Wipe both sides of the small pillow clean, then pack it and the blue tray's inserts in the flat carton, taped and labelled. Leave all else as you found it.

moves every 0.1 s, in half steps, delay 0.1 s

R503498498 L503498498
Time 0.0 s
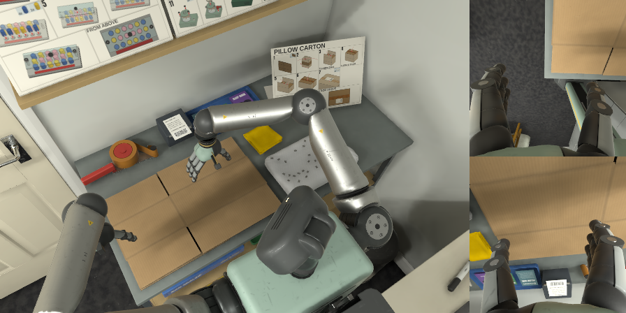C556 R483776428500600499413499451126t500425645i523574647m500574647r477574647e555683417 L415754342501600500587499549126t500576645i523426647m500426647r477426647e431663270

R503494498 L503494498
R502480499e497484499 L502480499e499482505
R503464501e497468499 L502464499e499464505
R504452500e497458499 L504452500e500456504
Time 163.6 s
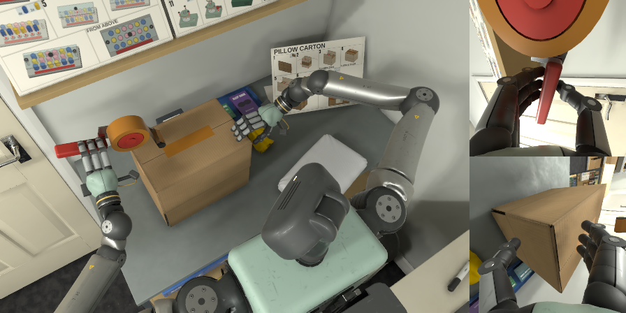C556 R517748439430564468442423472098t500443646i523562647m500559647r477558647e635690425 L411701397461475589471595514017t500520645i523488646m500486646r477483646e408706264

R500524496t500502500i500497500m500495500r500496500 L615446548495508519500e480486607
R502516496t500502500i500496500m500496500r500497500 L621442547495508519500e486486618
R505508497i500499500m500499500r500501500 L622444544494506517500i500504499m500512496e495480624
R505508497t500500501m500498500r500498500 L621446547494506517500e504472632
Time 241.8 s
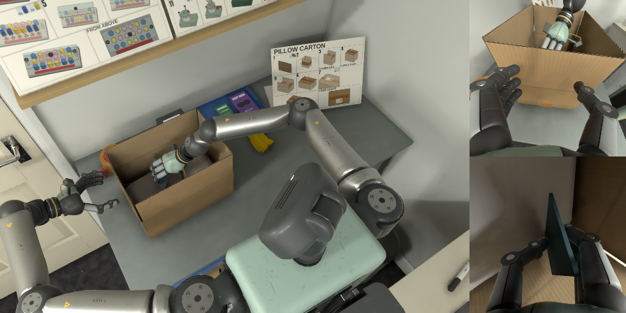C556 R439781421437578497431443456002t500495641i523515647m500515646r477514646e557705429 L404755391574537556561499421090t500554645i523447647m500447646r477447647e403708292

Rt500481503i500510500m500510500r500510500
Rt500482503i500509500m500509500r500509500
Rt500487503i500505500m500505500
hold
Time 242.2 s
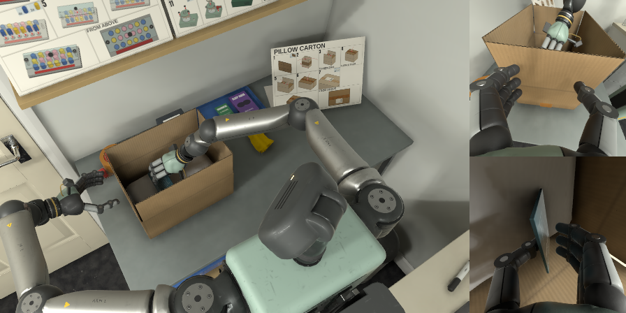C556 R439781421437578497431443456024t500481643i523523647m500523646r477522646e557705429 L404755391574537556561499421090t500554645i523447647m500447646r477447647e403708292

Rt500496501
hold
hold
hold
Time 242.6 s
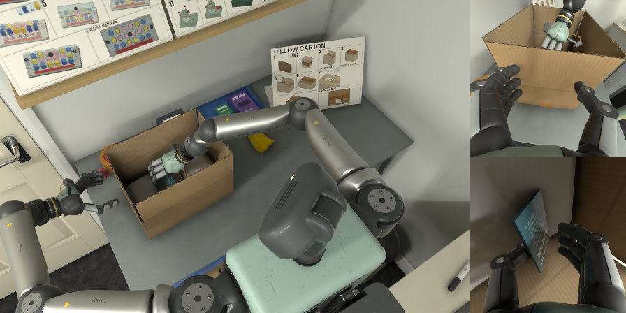C556 R439781421437578497431443456033t500474645i523525647m500525646r477525646e557705429 L404755391574537556561499421090t500554645i523447647m500447646r477447647e403708292

hold
R509496504
R519492508
R531484517
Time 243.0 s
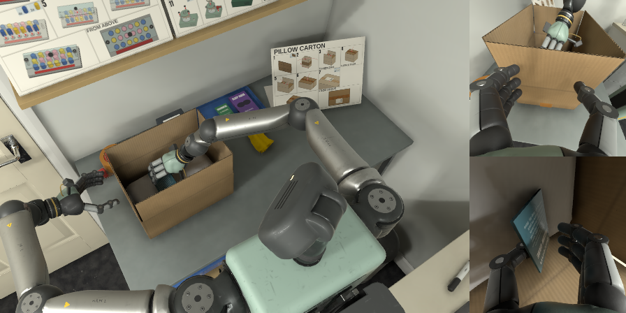C556 R439781422437578497431443456033t500473645i523525647m500525646r477525646e557705429 L404755391574537556561499421090t500554645i523447647m500447646r477447647e403708292

R541474522e534482514
R546454522e541468515
R544430518e539456511
R540398513
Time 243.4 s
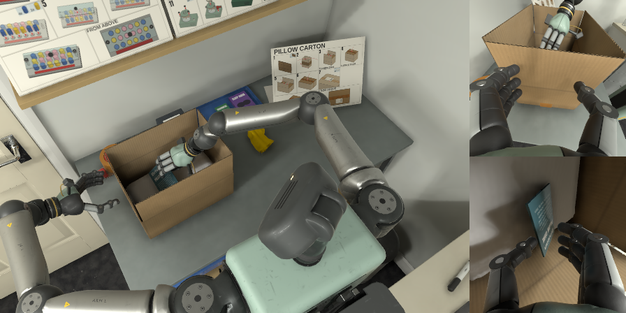C556 R447775426437578497431442456033t500473645i523525647m500525646r477525646e565700433 L404755391574537556561499421090t500554645i523447647m500447646r477447647e403708292

R539376507
R543372514502500499500
R544384527505502497500t500498500i500502500m500503500r500502500e534432494
R552406555512504493500t500494500i500506500m500506500r500506500e532434490
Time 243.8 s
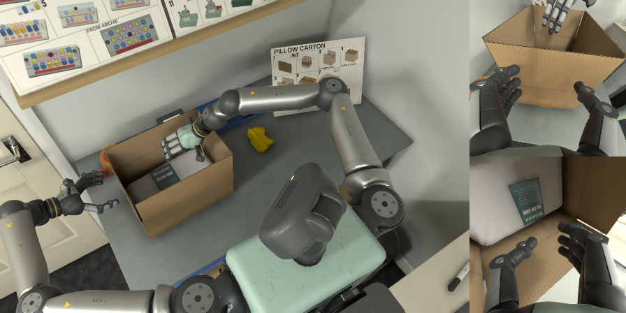C556 R457748430437578498431443455033t500473645i523525647m500525646r477525646e578683434 L404755391574537556561499421090t500554645i523447647m500447646r477447647e403708292

R557434580518504491500t500491500i500509500m500509500r500509500e532448490
R561456603523506491500t500489500i500511500m500511500r500511500e533462492
R566468619527508491500t500488500i500512500m500512500r500512500e526470494
R568476622529508490500t500487500i500512500m500512500r500512500e525478495
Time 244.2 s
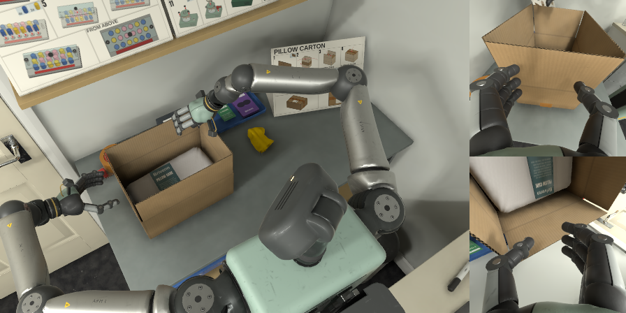C556 R467735446441580510427452451048t500466645i523533647m500533647r477533646e584675432 L404755391574537556561499421090t500554645i523447647m500447646r477447647e403709292

R570482621528508488500t500487500i500512500m500512500r500512500e520484495
R568498613526508489500t500487500i500512500m500512500r500512500e518494499
R568518611523510491500t500489500i500511500m500511500r500511500e521508504
R568546599519510493500t500492500i500507500m500507500r500507500e524526509
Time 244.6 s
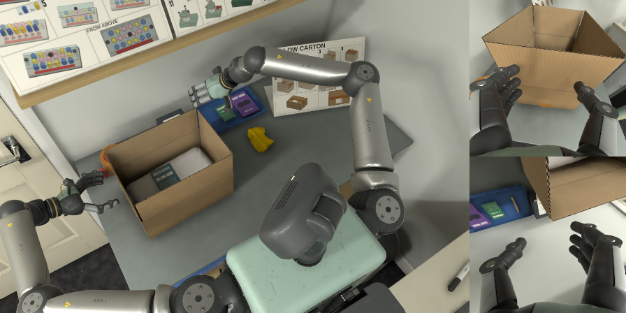C556 R483733476450581532420471448080t500451645i523548647m500548647r477548647e592672432 L404755391574537556561499421090t500554645i523447647m500447646r477447647e403708292

R568572587514510496500e524540513
R568588583512512497500e523548514
R567594581511512498500e515550514
R568598578510512497500
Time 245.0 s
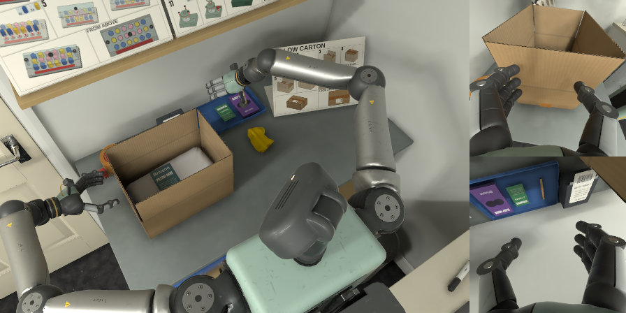C556 R496747494455579542416478451090t500446645i523553647m500553647r477553647e596679434 L404755391574537556561499421090t500554645i523447647m500447646r477447647e403708292

R567596577510510497500
R569600580511510498500
R566598579511512498500
R550596572508510498500
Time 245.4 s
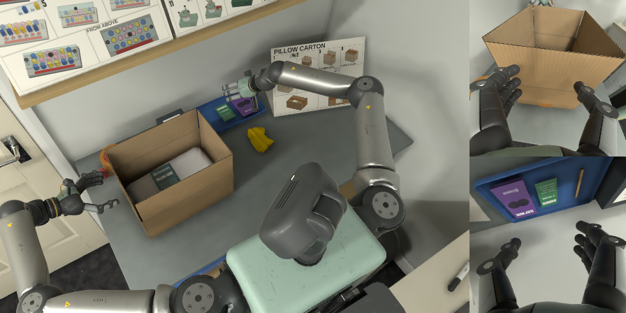C556 R510769512461577551411484457090t500445645i523553647m500553647r477553647e600691436 L404755391574537556561499421090t500554645i523447647m500447646r477447647e403708292

R527586565506506499500
R505576555504504500500e437556500
R486562543
R481542527
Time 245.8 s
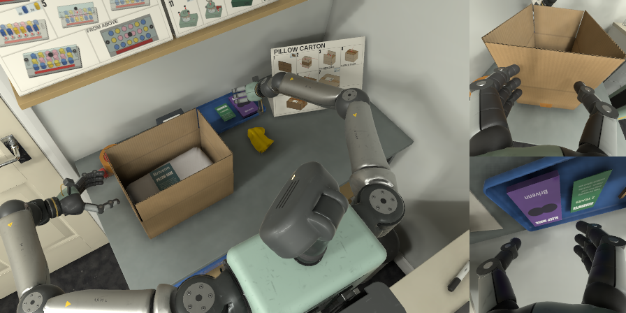C556 R518789528465575556409487461090t500445645i523553647m500553647r477553647e592704437 L404755391574537556561499421090t500554645i523447647m500447646r477447647e403708292

R488526514
R494508506
hold
hold
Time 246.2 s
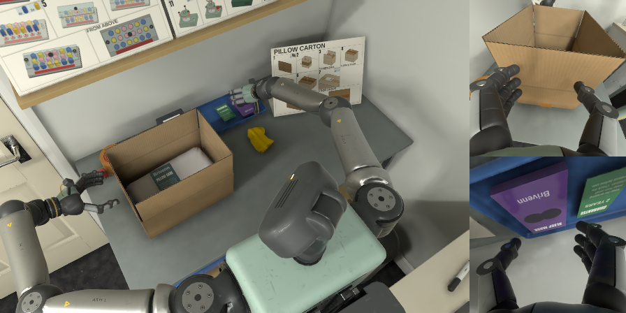C556 R515796533465575557409487461090t500445645i523553647m500553647r477553647e583711436 L404755391574537556561499421090t500554645i523447647m500447646r477447647e403708292

hold
hold
hold
R503508498
R503518498
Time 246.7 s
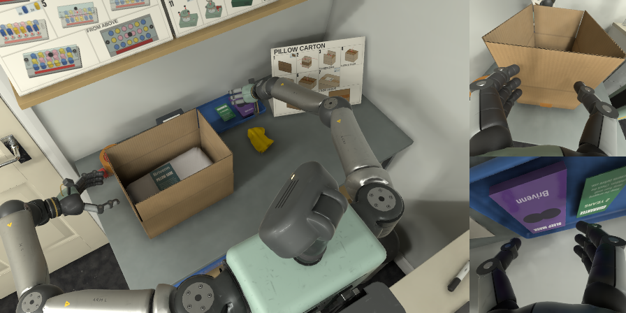C556 R515796533465575557409487461090t500445645i523553647m500553647r477553647e583711436 L404755391574537556561499421090t500554645i523447647m500447646r477447647e403708292

R503528498
R503532498503500501500
R503528498
R503520498
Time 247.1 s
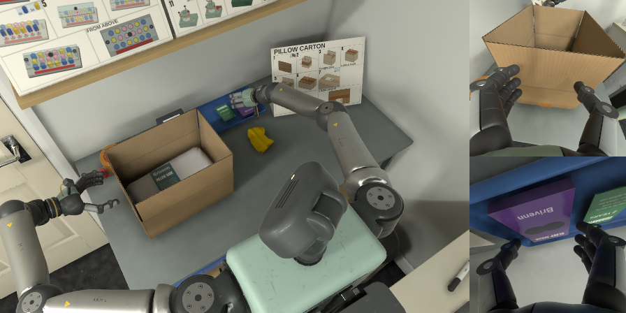C556 R515803533465574557409487461090t500445645i523553647m500553647r477553647e581715435 L404755391574537556561499421090t500554645i523447647m500447646r477447647e403708292

R502512496
R502506496
hold
hold
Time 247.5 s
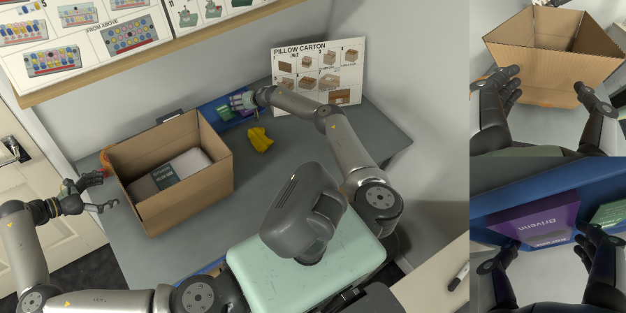C556 R515805533465574558409487461090t500445645i523553647m500553647r477553647e580718435 L404755391574537556561499421090t500554645i523447647m500447646r477447647e403708292

hold
R503498498498502501500
R505498497t500505500i500499500m500499500r500498500
R505498497498504504500t500508500i500495500m500495500r500495500
R507498500496508505500t500507500i500492500m500492500r500491500
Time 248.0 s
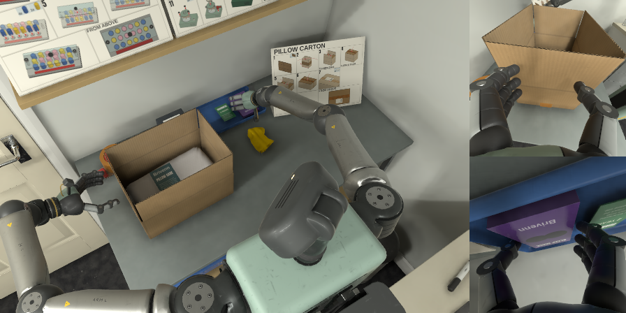C556 R515805532465574557408486462088t500447645i523553647m500553647r477553647e580718435 L404755391574537556561499421090t500554645i523447647m500447646r477447647e403708292

R506498499498506504500t500505500i500490500m500490500r500495500
Rt500506500i500496500m500495500r500495500
Rt500496500i500501500m500495500r500495500
Rt500506500i500496500
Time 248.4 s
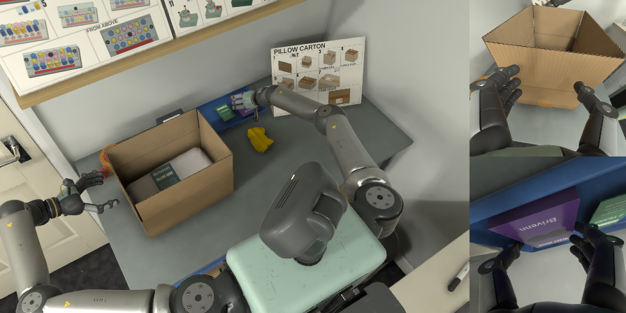C556 R516805533466574557408484465075t500451645i523548647m500544647r477546647e580718435 L404755391574537556561499421090t500554645i523447647m500447646r477447647e403708292

Rt500516499i500489499m500492499r500491499
Rt500526497i500484499m500488499r500488499
Rt500523497m500490499
Rt500522497i500479499m500489499r500489499
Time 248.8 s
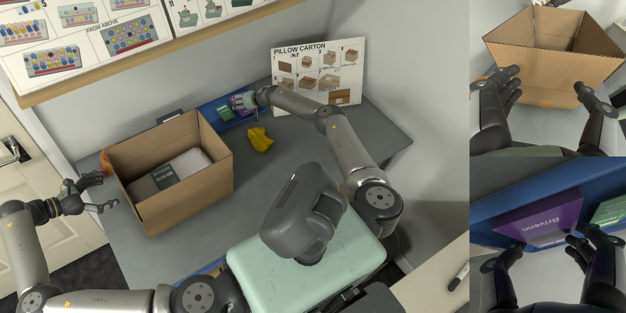C556 R516805533466574557408484465061t500457645i523550646m500536646r477535646e580718435 L404755391574537556561499421090t500554645i523447647m500447646r477447647e403708292

Rt500514498i500479499m500494500r500495500
Rt500509499i500482499m500498500r500500501
R503496498t500504500i500484500m500503501r500505501
R503490498t500503500i500486500m500504501r500506501
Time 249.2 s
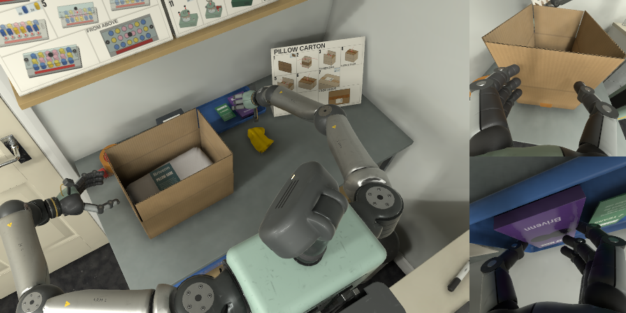C556 R516805533465574557408484465057t500457645i523551646m500532646r477531646e580718435 L404755391574537556561499421090t500554645i523447647m500447646r477447647e403708292

R503480498t500502500m500506501r500505500
R502468496t500502500i500488500m500504500
R499454487t500502500m500501500r500503500
R493442472497502499500
